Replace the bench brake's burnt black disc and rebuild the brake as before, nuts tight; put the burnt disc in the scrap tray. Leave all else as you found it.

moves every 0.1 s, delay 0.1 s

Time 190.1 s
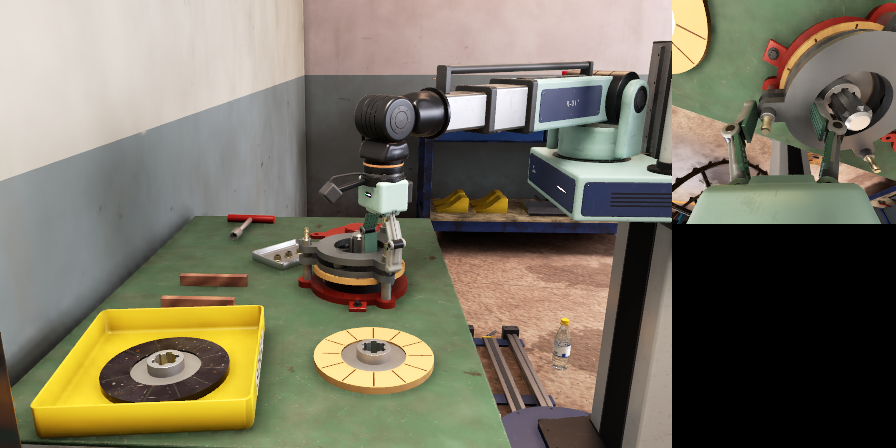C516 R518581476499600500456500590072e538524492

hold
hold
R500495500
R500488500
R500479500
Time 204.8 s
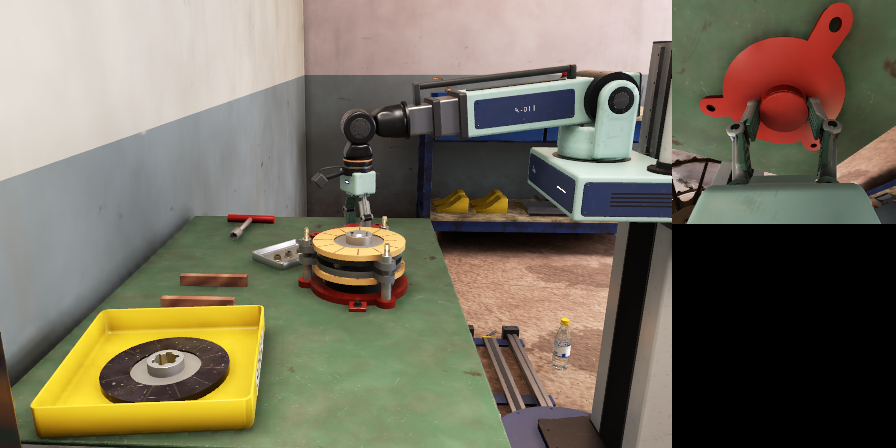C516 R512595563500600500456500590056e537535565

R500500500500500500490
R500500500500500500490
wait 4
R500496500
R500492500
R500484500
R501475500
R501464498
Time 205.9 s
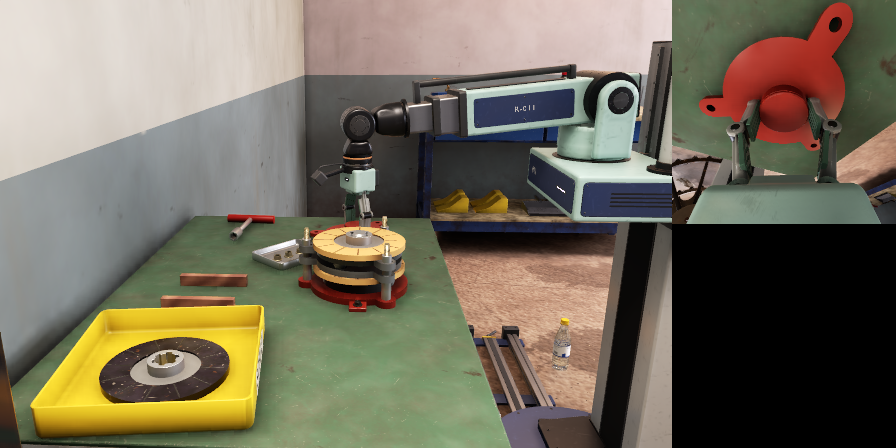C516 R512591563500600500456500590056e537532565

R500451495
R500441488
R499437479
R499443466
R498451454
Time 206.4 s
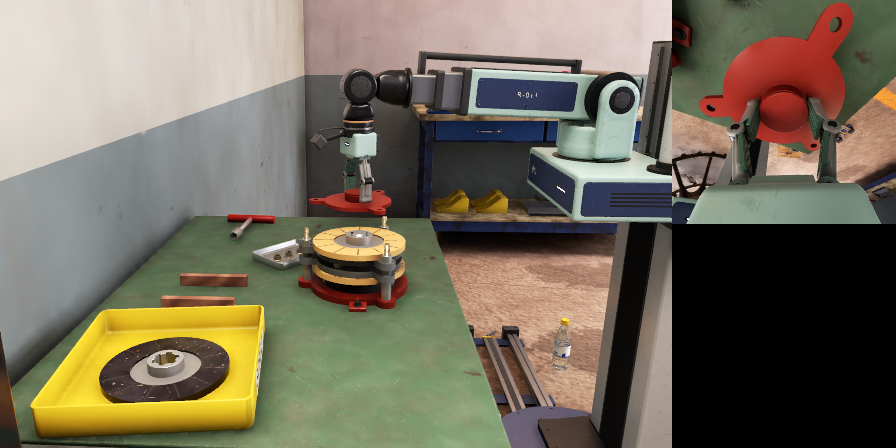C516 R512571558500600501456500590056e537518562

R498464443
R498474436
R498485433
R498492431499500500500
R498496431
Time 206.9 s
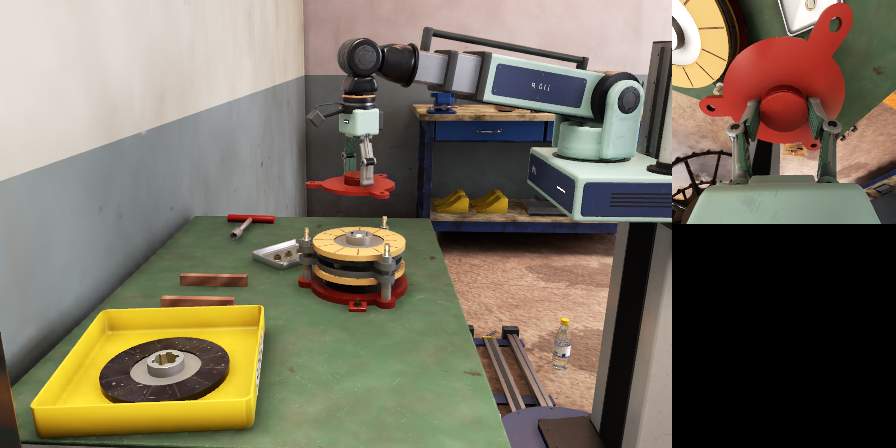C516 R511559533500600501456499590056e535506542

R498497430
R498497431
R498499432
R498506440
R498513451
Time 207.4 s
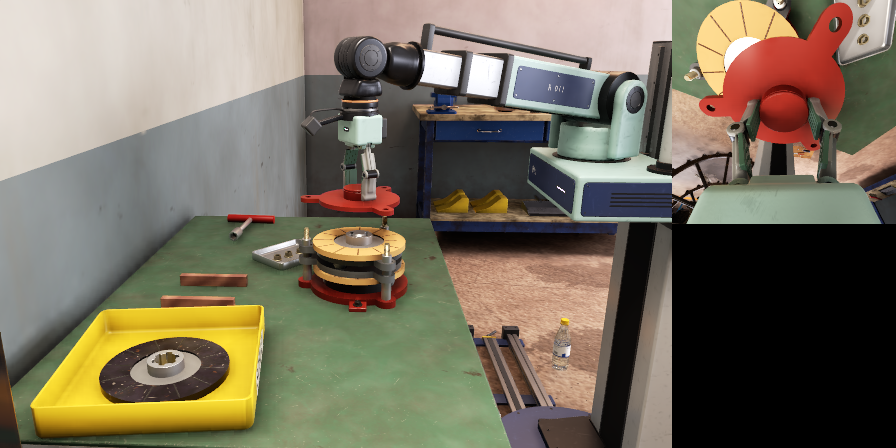C516 R510560501500600500456500590056e532506512

R499517470
R500516486
R501509497
hold
R500498501
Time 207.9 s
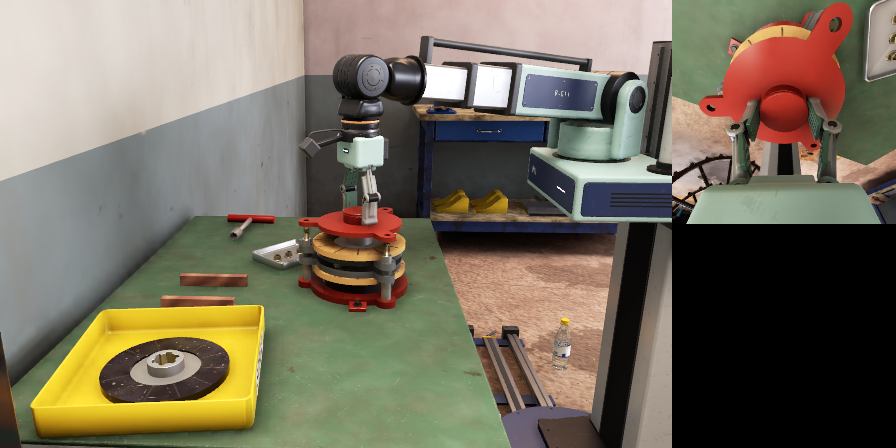C516 R510567493500600500456500590056e531512506

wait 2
R500498501
R500500501
R500502500
R501503500
R501502500
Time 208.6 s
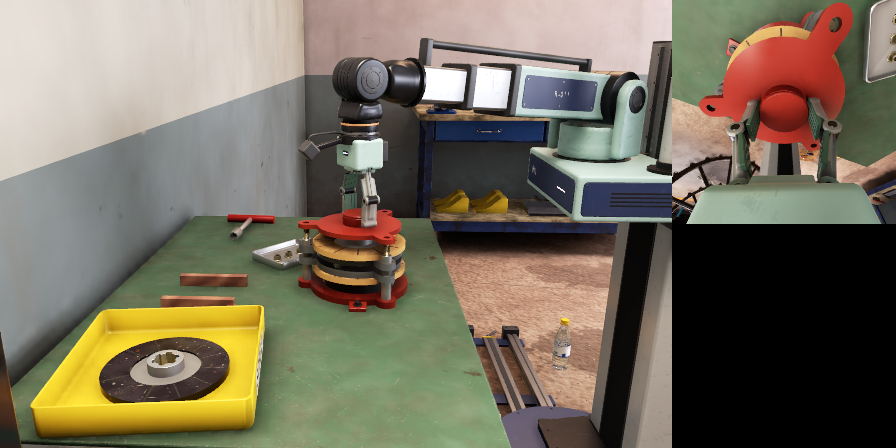C516 R509568493500600500456500590056e531513506

R501502500
R500503500
R500503500
R500503500
R500503500
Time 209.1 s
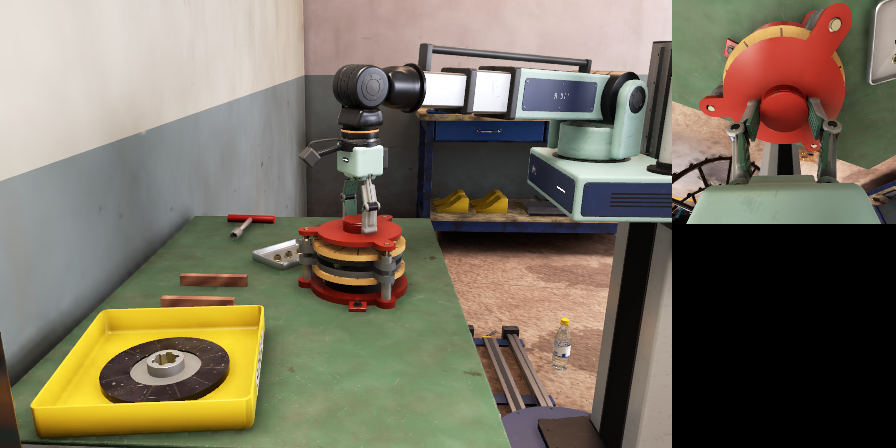C516 R509570493500600500456500590056e531515506

R501503500
R501503500
R501502500
hold
hold
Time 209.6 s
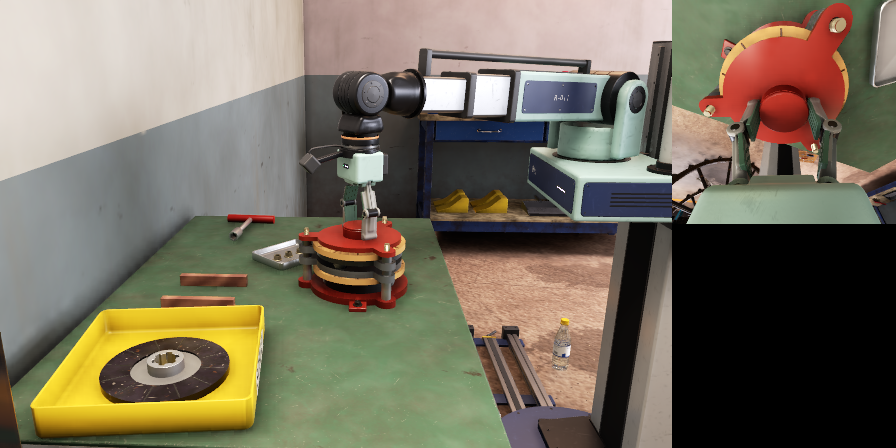C516 R509573493500600500456499590056e531517505

R500497500500500500500
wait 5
R500500501499500500517
hold
hold
hold
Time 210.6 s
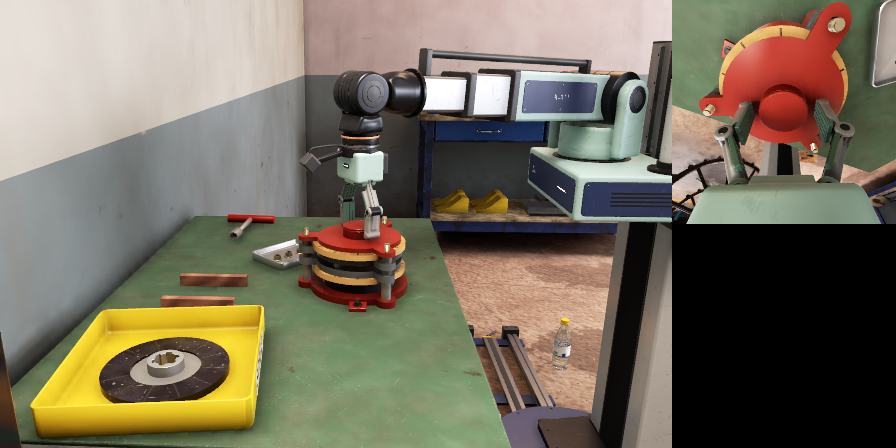C516 R509573493500600500455500590073e531517506

hold
hold
R500494500
R500486500
R500477500
R498474502500499500500
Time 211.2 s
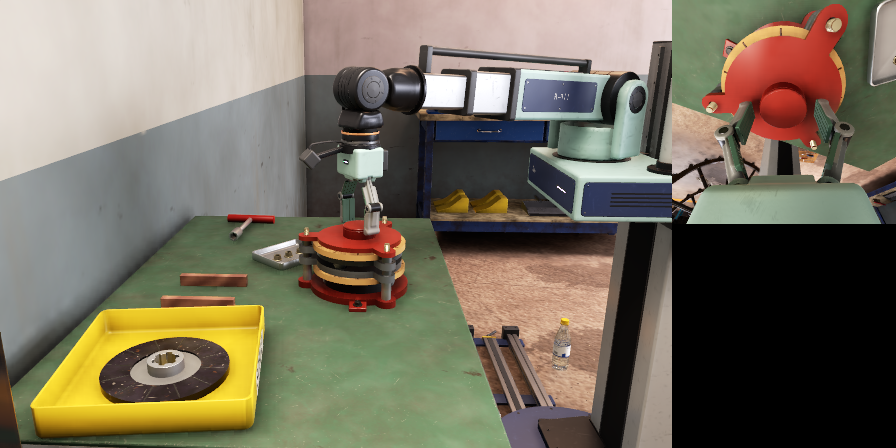C516 R509570493500600500455500590073e531516506

R486478511500497500500
R472486523500495499500
R458494534500494499500
R452498539500493500500
R449499542500492500500
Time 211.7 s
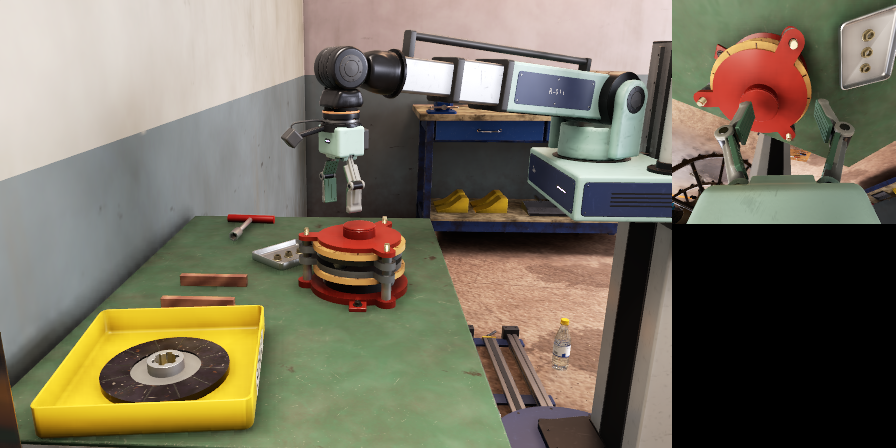C516 R498563503500600499450501586073e520509514

R449501543501492501460
R448505543501492500460
R450512541501491501460
R457527535500490500460
R466542528500490500473
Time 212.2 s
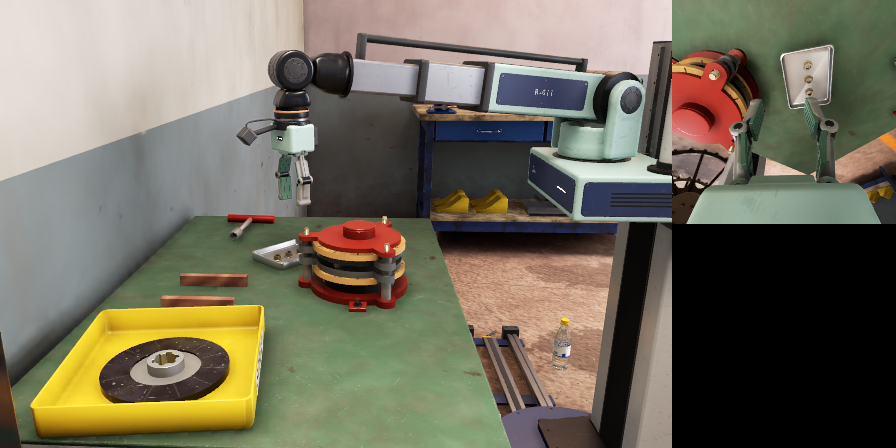C516 R478565519500600500440500580038e503510525

R479552518500491500500
R489554509500492501500
R496546503500494501500
R499534500500496501500
R500519500
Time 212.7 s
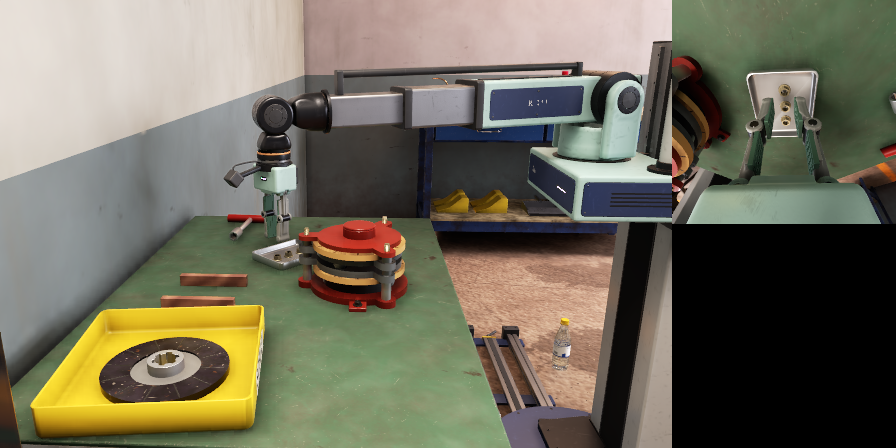C516 R470587525500600500430500572024e494529532

hold
hold
hold
R500505500
R500511500
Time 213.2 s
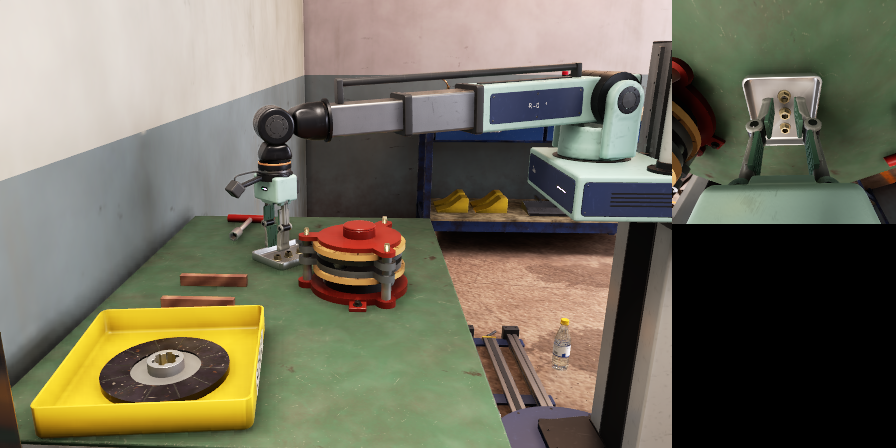C516 R470589525500600500430500571024e495531532

R500515500
R500514500
R500510500
hold
hold
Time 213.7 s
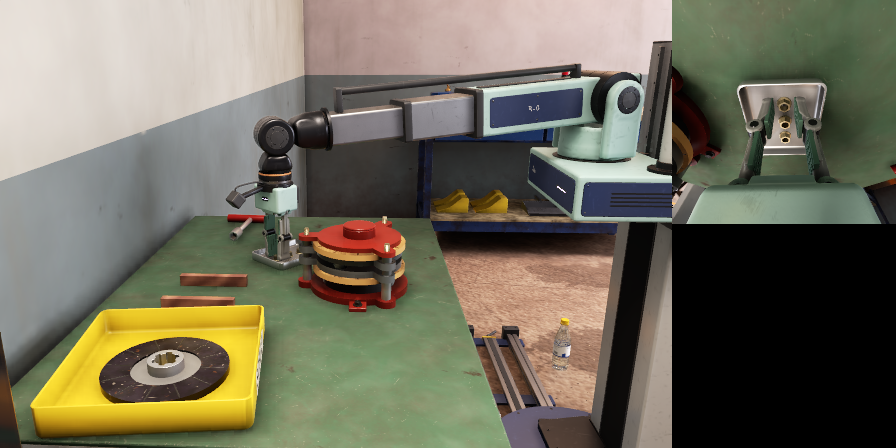C516 R470595525500600500430500571024e495536532

R500500500500500500476
hold
hold
hold
hold
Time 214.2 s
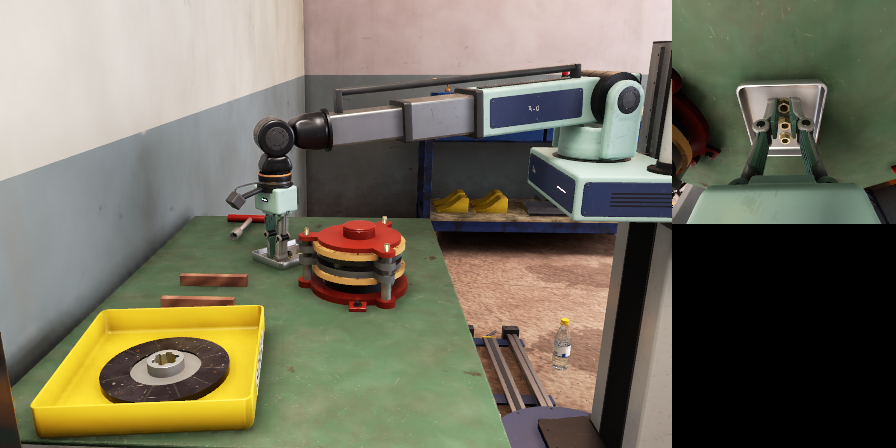C516 R470595525500600500430500571013e495536532

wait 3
R500492500
R500484500500497500500
R500470500500485500500
R501459500501470500500
R502449500500456500500
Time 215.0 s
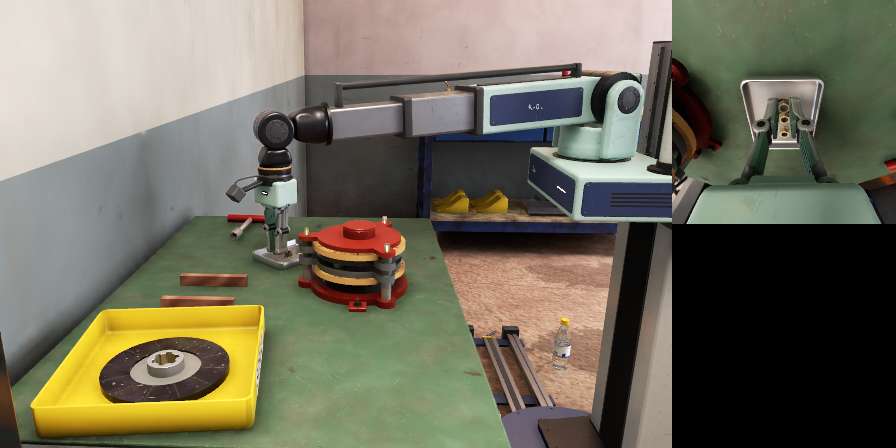C516 R470590525500600500427500568012e495532532

R506444499500447500500
R514447497500442500500
R523454494500439500500
R535466491501438500500
R544476489500438500500
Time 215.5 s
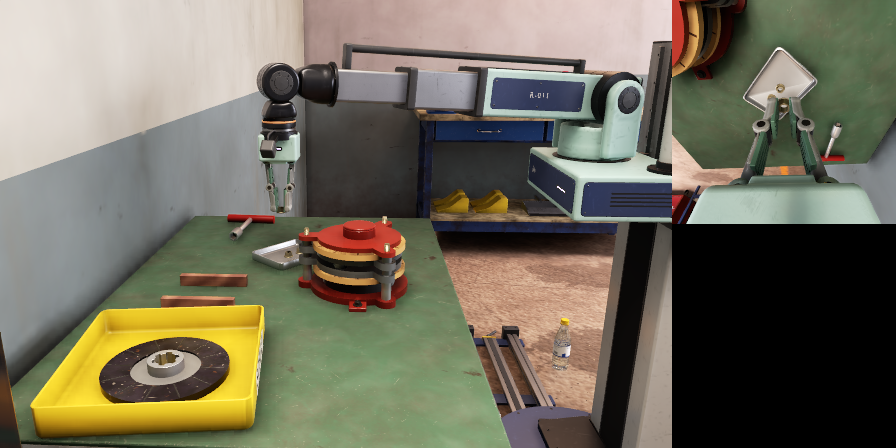C516 R474568524500600500400500499012e498513531

R553487487500439500500
R559494485500440500500
R562498484500442500500
R563500484500442499500
R563501485500443499500
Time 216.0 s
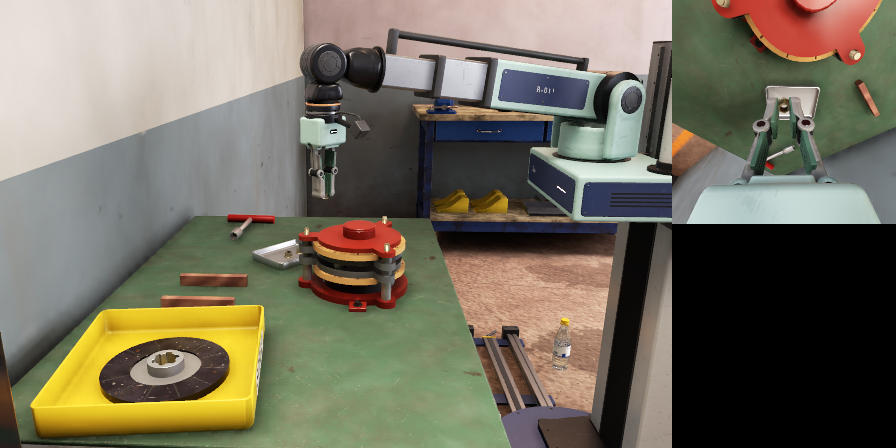C516 R496562518499600500438500421012e520508527

R560502485500444499500
R550508488500448500500
R537514491500454500500
R521517495500468500500
R509514497500481499500
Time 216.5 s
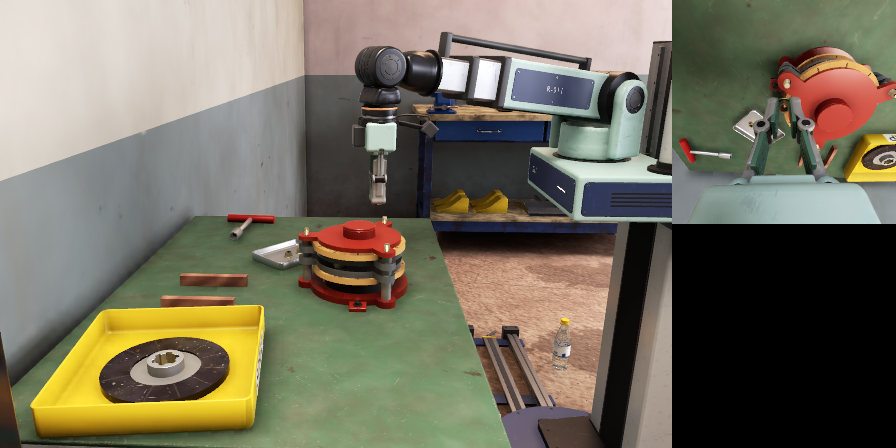C516 R520564513499600500513500401012e543510524

R502508499
hold
hold
hold
R500503500
R500505500
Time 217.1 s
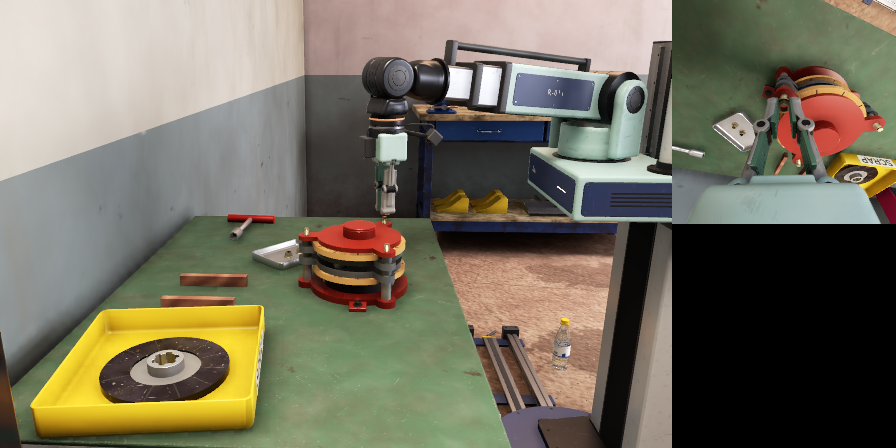C516 R522568512500600500530500404012e544513523

R500507500
R500507500
R500507500
R500506500
R500504500
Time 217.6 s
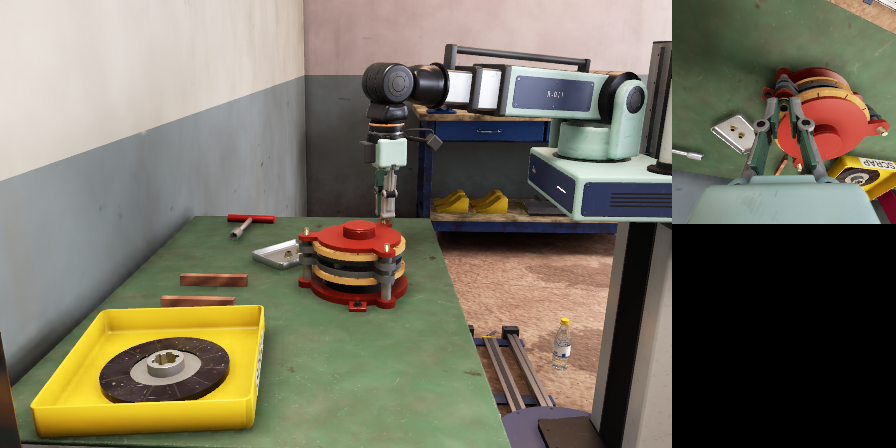C516 R522570512500600500529500404012e544515523

hold
hold
R500502500500523500500
R500502500500546500500
R500502500500564500500
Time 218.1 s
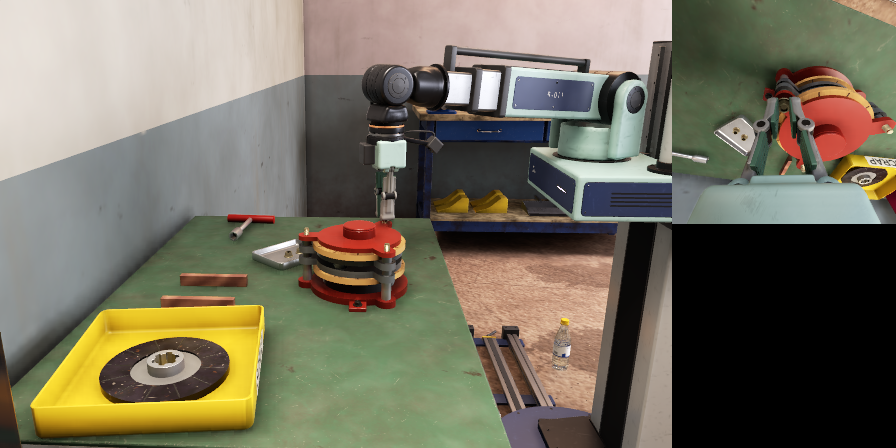C516 R522571512500600500509500400012e544516523

R500502500500569500500
R500502500500571500500
R500502500500571500500
R500502500500572500500
R500502500500571500500
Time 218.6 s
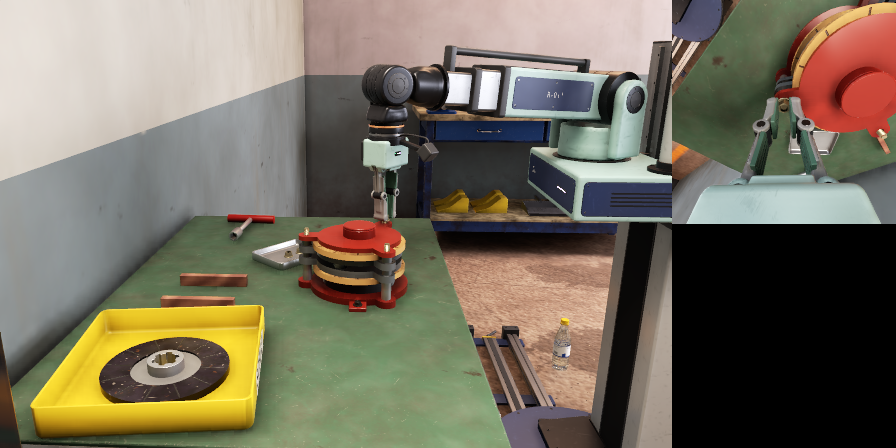C516 R522571512500600500426500433012e544516523

R500502500500572500500
R500502500500571500500
R500502500500571500500
R500502500500571500500
R500502500500572500500
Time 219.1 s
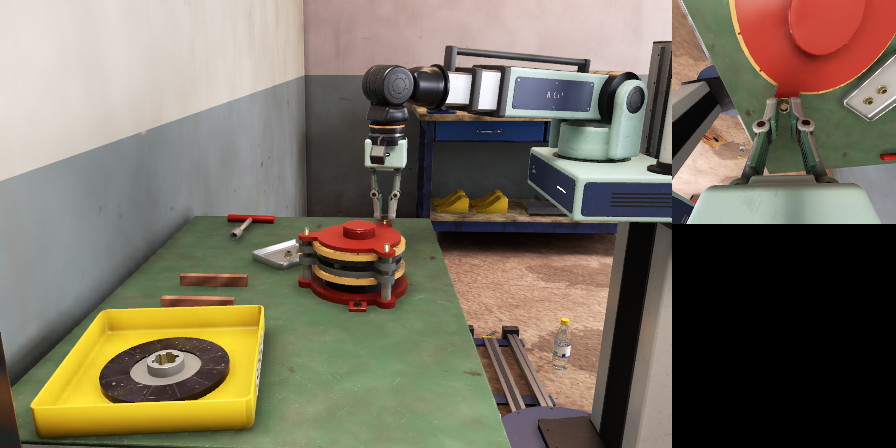C516 R522571512500600500408500540012e545516524

R500502500500572500500
R500502500500571500500
R500502500500571500500
R500502500500571500500
R500502500500572499500
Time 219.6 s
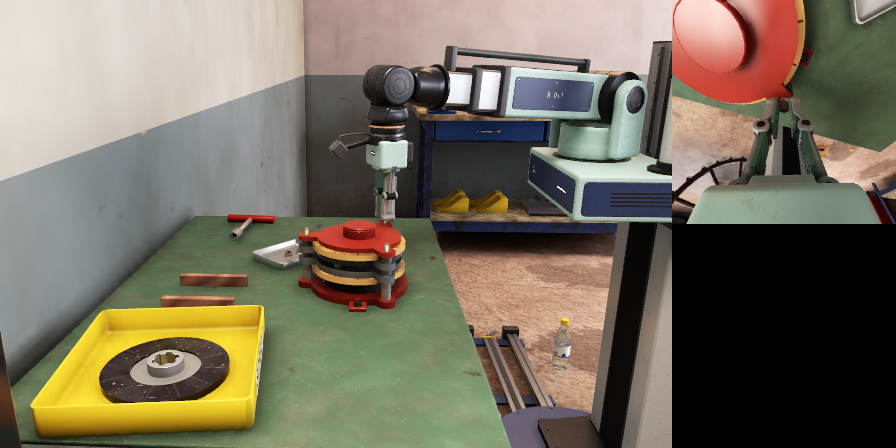C516 R522571512500600500478500597012e545516524

R500502500500571499500
R500502500500571500500
R500502500500571500500
R500502500500572500500
R500502500500572500500
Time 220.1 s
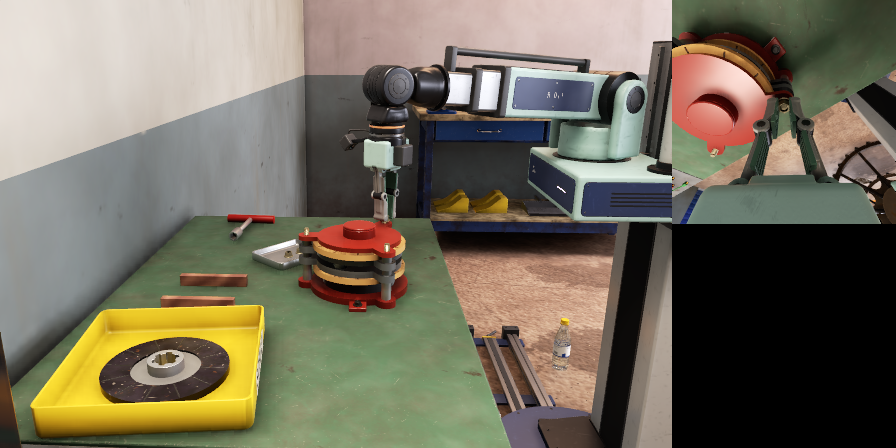C516 R522571512500600500573500568012e545516523

R500502500500571500500
R500502500500571500500
R500502500500569500500
R500502500500558500500
R500502500500542500500
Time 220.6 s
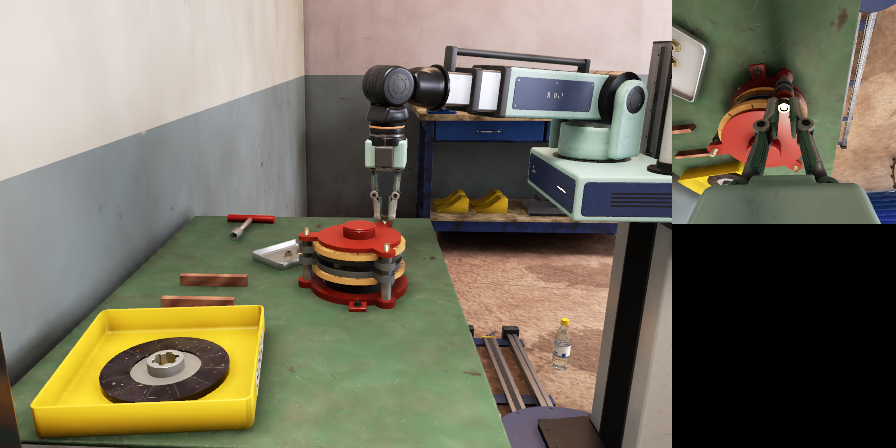C516 R522571512500600500596500473012e545516523

R500501500500524500500
R500501500500511500511
hold
hold
R500501500
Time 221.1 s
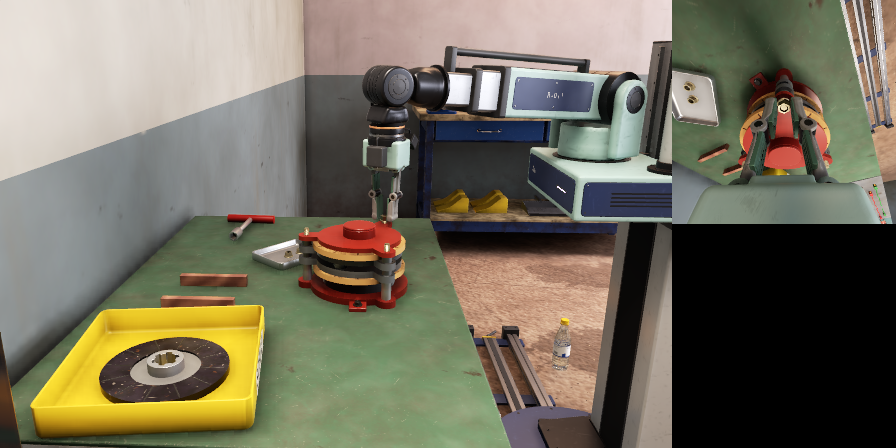C516 R522571512500600500584500446024e545516523

R500500500500497500500
R500500500500477500500
R500500500500455500500
R500500500500438500500
R500500500500431500500
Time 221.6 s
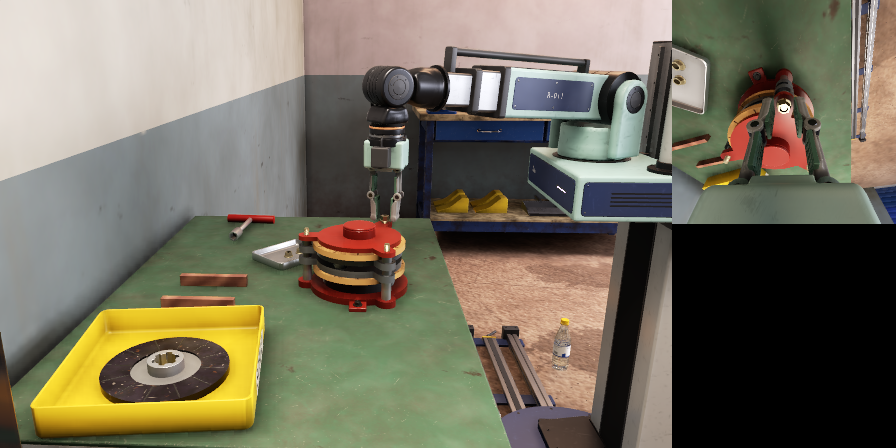C516 R522571512500600500597500475024e545516523

R500500500500430500500
R500500500500429500500
R500500500500429500500
R500500500500429500500
R500500500500430500500
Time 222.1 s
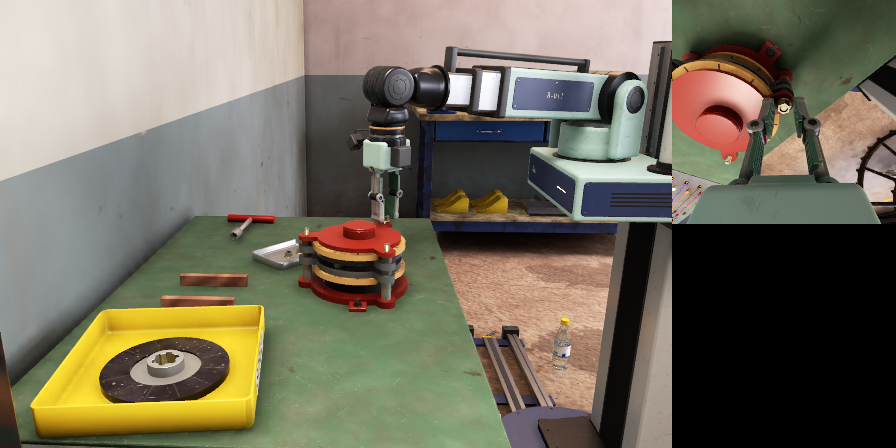C516 R522571512500600500563500578024e545516524

R500500500500430500500
R500500500500430500500
R500500500500429500500
R500500500500429500500
R500500500500429500500
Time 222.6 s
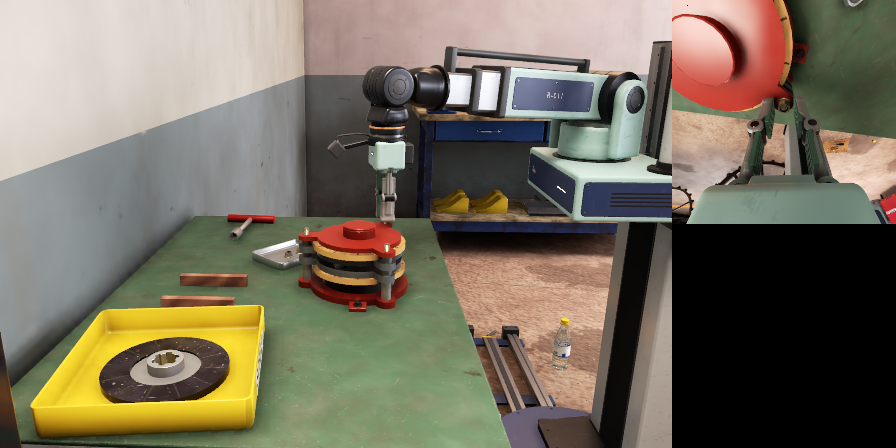C516 R522571512500600500475500597024e545516524

R500500500500429500500
R500500500500429500500
R500500500500430500500
R500500500500430500500
R500500500500430500500
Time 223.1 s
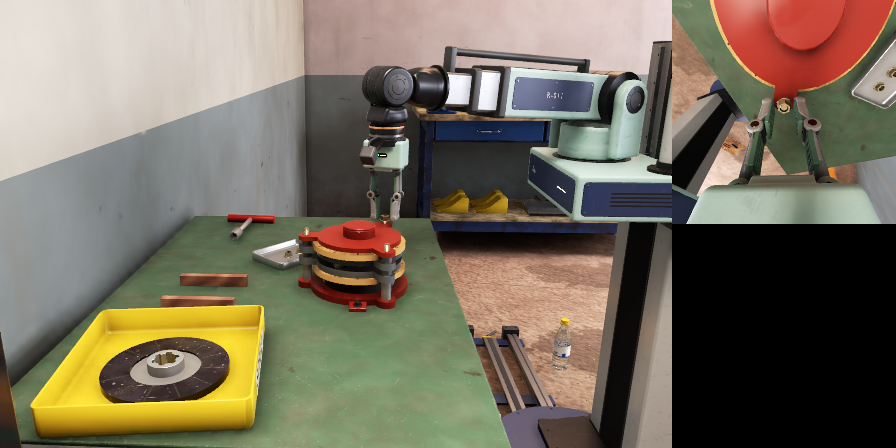C516 R522571512500600500404500527024e545516524

R500500500500429501500
R500500500500429501500
R500500500500429501500
R500500500500429500500
R500501499500430500500
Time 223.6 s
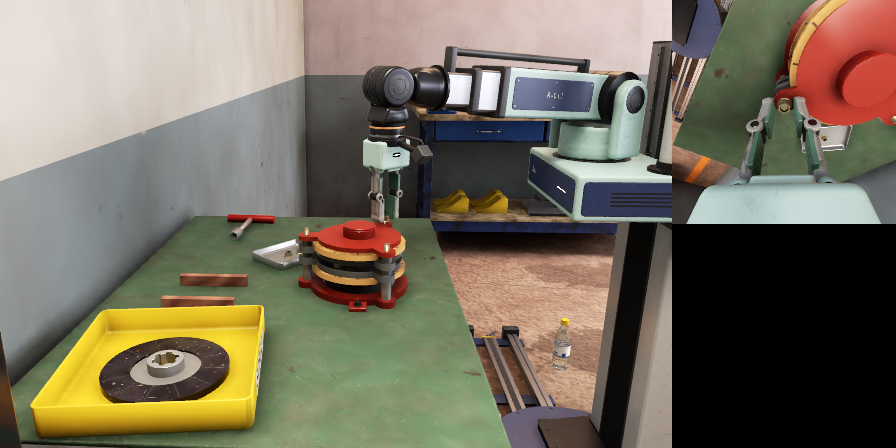C516 R522571512500600500428500430024e545516524

R500500500500430500500
R500500500500432500500
R500500500500443500500
R500500500500458500500
R500500500500477500500
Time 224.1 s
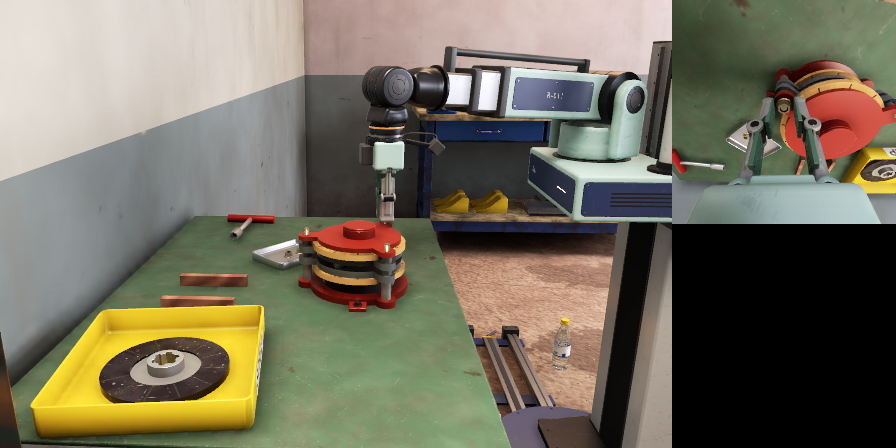C516 R522571512500600500516500401024e545516524

R500500500500490500500
R500500500500497500500
hold
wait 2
R500500500500500500476
hold
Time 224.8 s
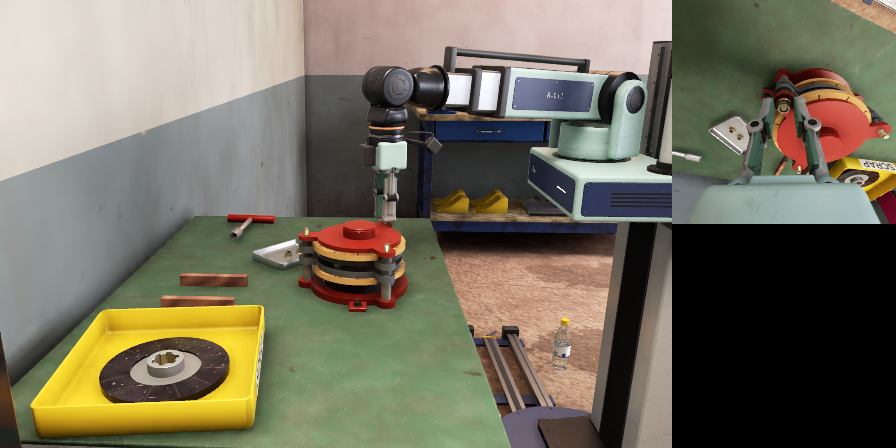C516 R522571512500600500530500405024e545516523

hold
hold
hold
hold
R500500500500504500500
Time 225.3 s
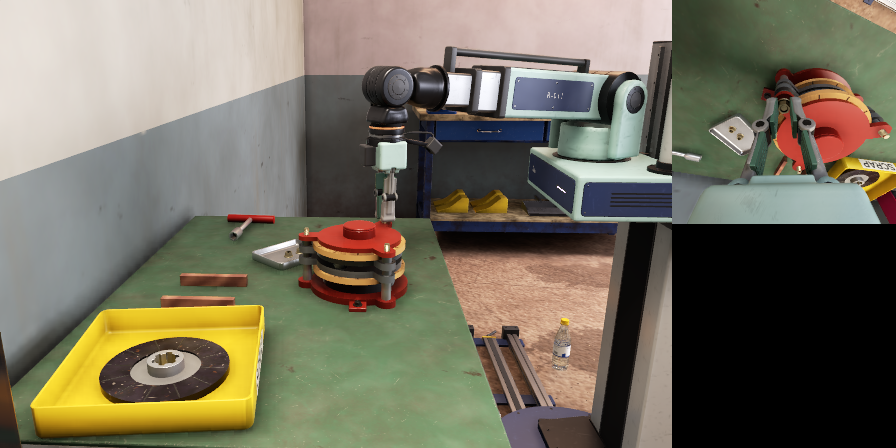C516 R522571512500600500530500405014e545516523

R500500500500523500500
R500500500500546500500
R500500500500563500500
R500500500500569500500
R500500500500570500500
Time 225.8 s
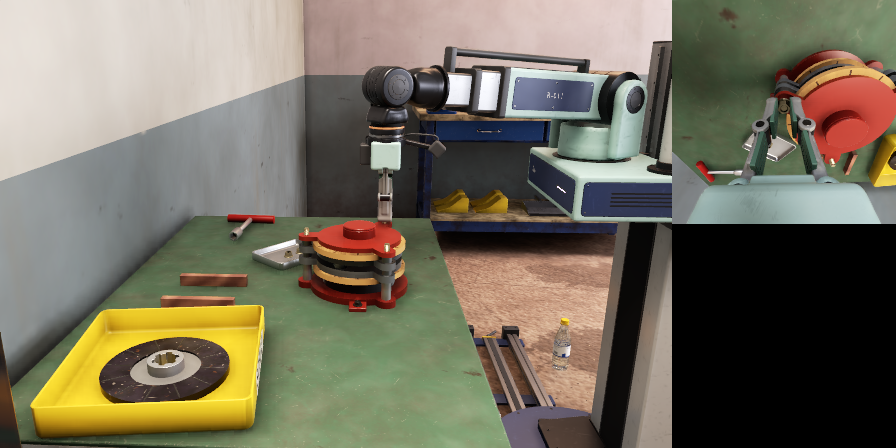C516 R522571512500600500478500402014e545516524

R500500500500570500500
R500500500500570500500
R500500500500571500500
R500500500500571500500
R500500500500571500500
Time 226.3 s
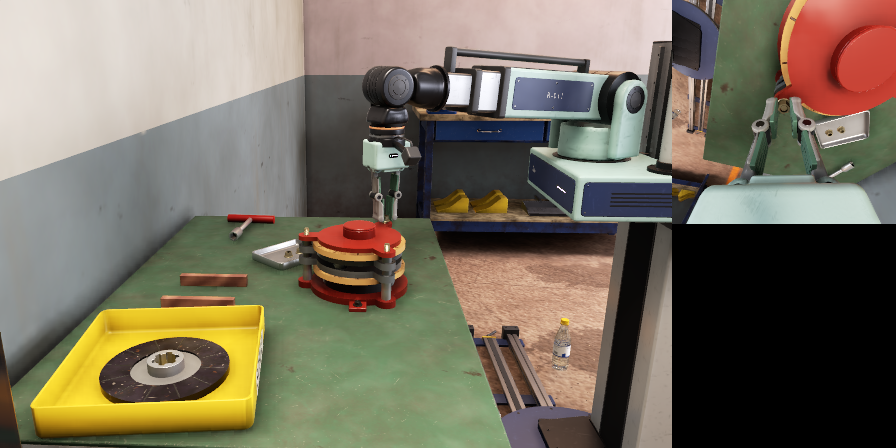C516 R522571512500600500405500469014e545516524

R500500500500570500500
R500500500500570500500
R500500500500571500500
R500500500500571500500
R500500500500571500500
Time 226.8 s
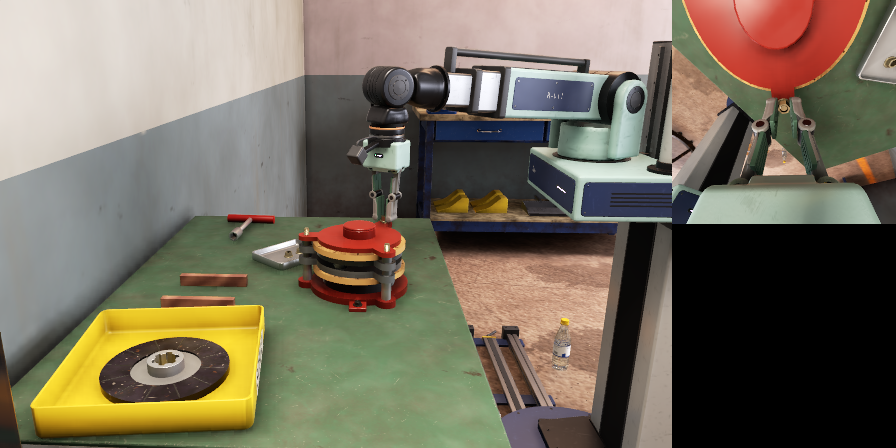C516 R522571512500600500425500567014e545516523

R500500500500571500500
R500500500500571500500
R500500500500570500500
R500500500500570500500
R500500500500570500500
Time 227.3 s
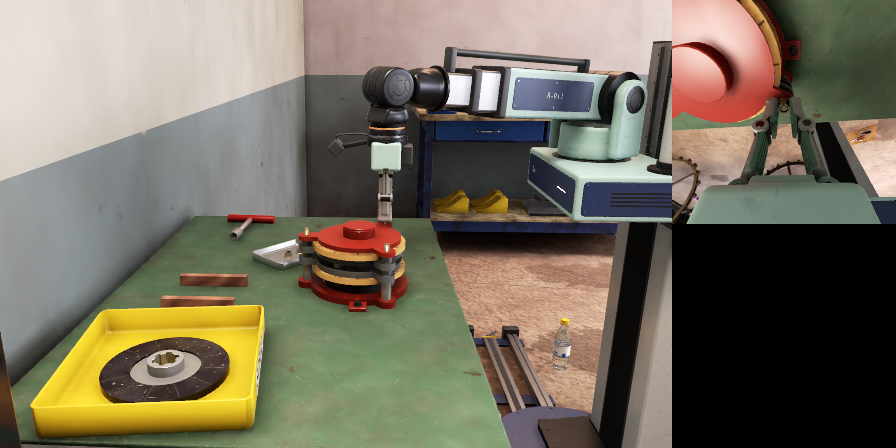C516 R522571512500600500530500595014e545516523

R500500500500571500500
R500500500500571500500
R500500500500571500500
R500500500500571500500
R500500500500571500500
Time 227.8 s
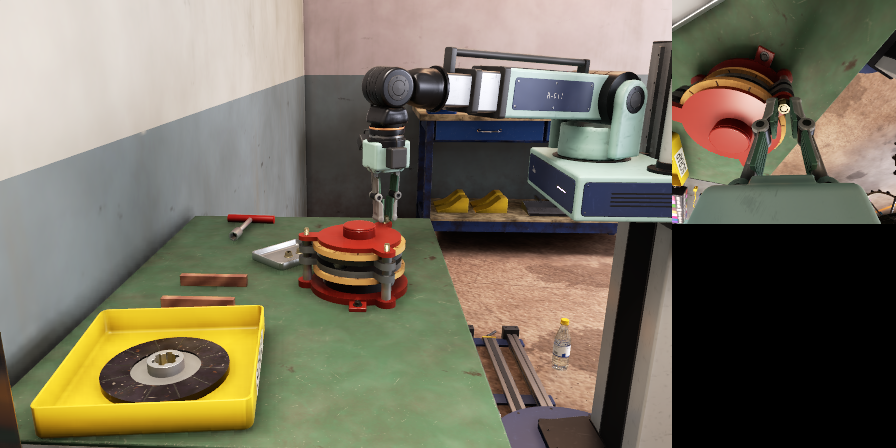C516 R522572512500600500598500522014e545516523

R500500500500568500500
R500500500500556500500
R500500500500541500500
R500500500500524500500
R500500500500511500510
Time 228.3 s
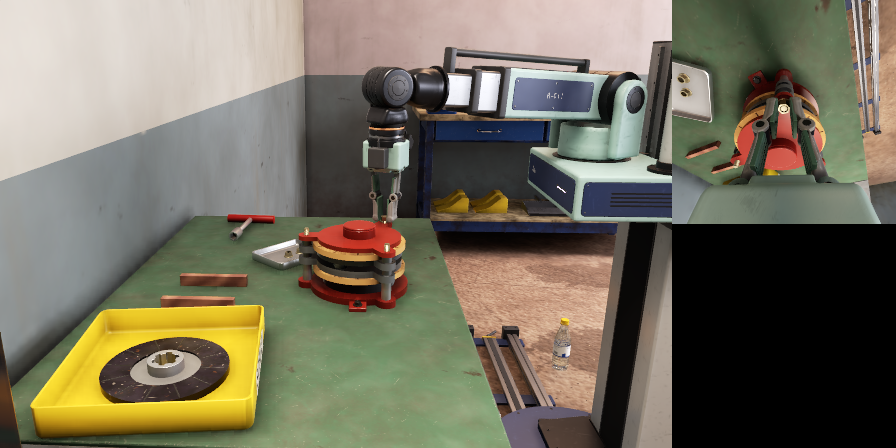C516 R522572512500600500587500451014e544516523

hold
hold
hold
R500500500500496500500
R500500500500477500500
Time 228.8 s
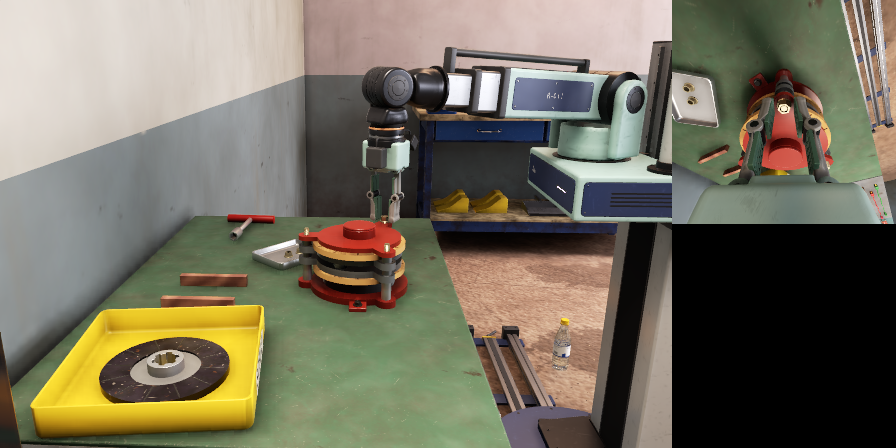C516 R522572512500600500584500446024e544516523

R500500500500455500500
R500500500500438500500
R500500500500431500500
R500500500500429500500
R500500500500429500500
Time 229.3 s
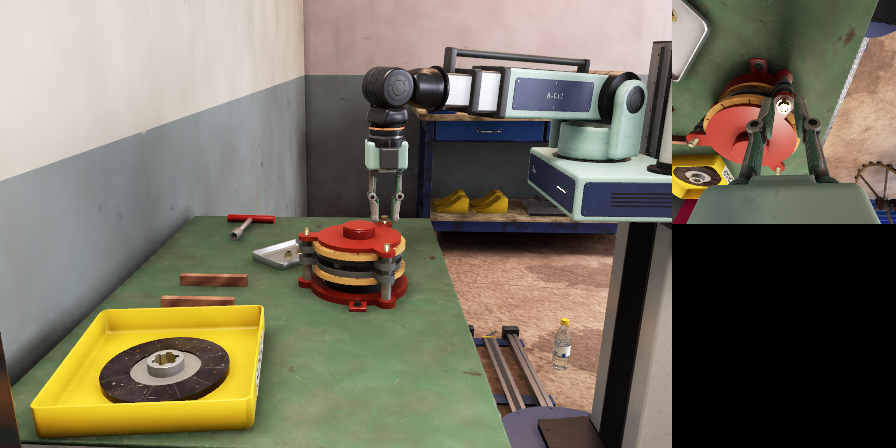C516 R522572512500600500599500515024e545516523

R500500500500429500500
R500500500500430500500
R500500500500430500500
R500500500500430500500
R500500500500429500500
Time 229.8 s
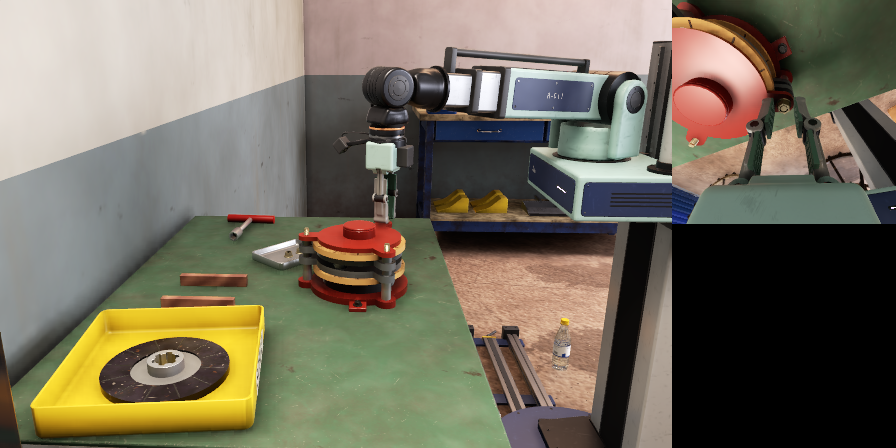C516 R522572512500600500537500593024e545516523

R500500500500429500500
R500500500500429500500
R500500500500429500500
R500500500500429500500
R500500500500430500500
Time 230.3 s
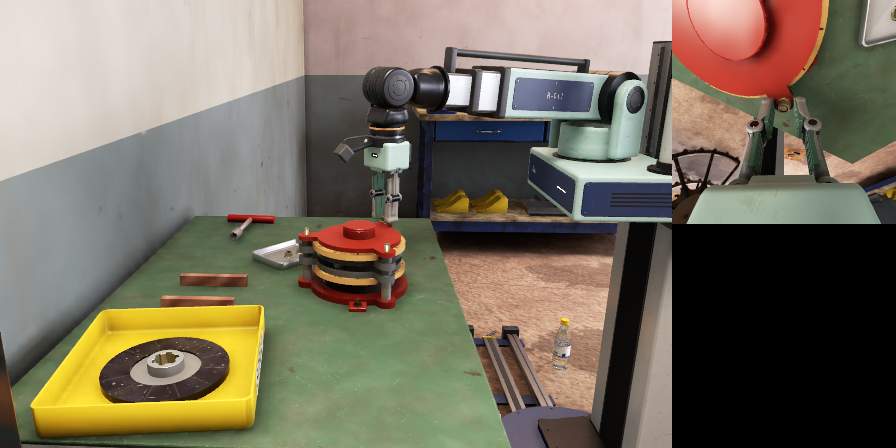C516 R522572512500600500430500571024e545516524

R500500500500430500500
R500500500500430500500
R500500500500429500500
R500500500500429500500
R500500500500429500500
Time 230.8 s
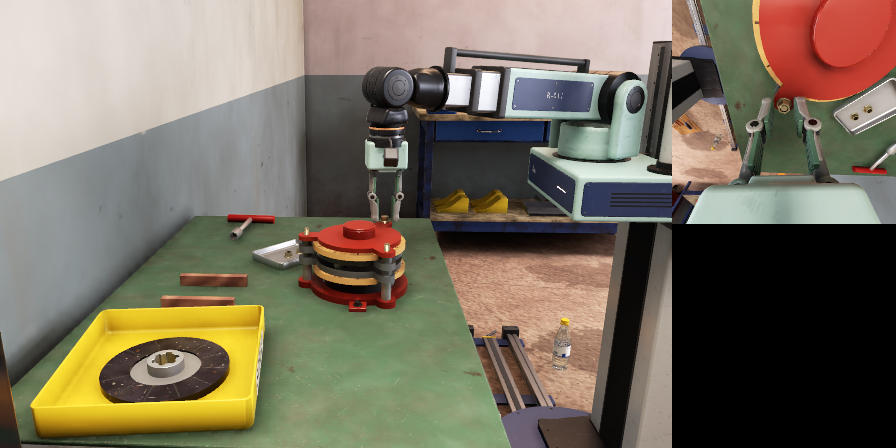C516 R522572512500600500401500486024e545516524

R500500500500429500500
R500500500500430500500
R500500500500430500500
R500500500500430500500
R500500500500431500500
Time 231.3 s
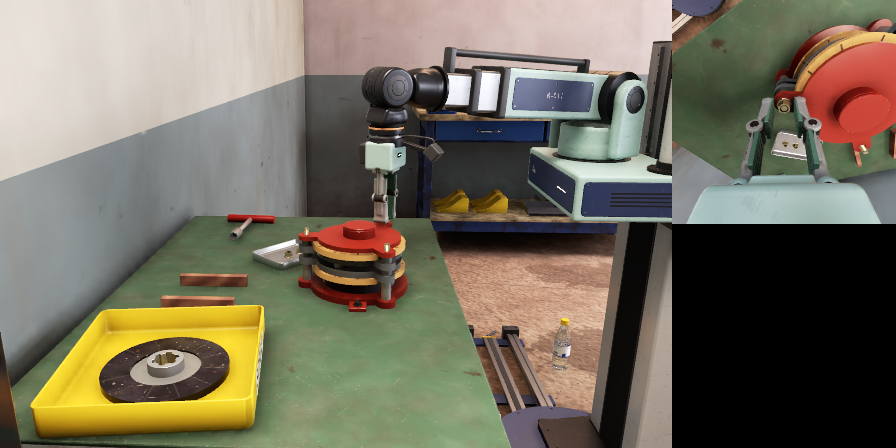C516 R522572512500600500462500407024e544516524

R500500500500443500500
R500500500500458500500
R500500500500477500500
hold
hold
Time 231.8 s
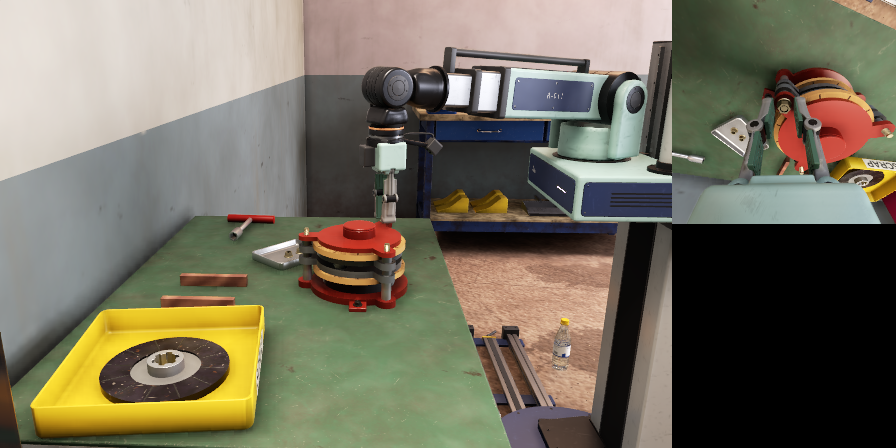C516 R522572512500600500529500404024e544516523

hold
hold
R500500500500500500476
hold
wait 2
R500500500
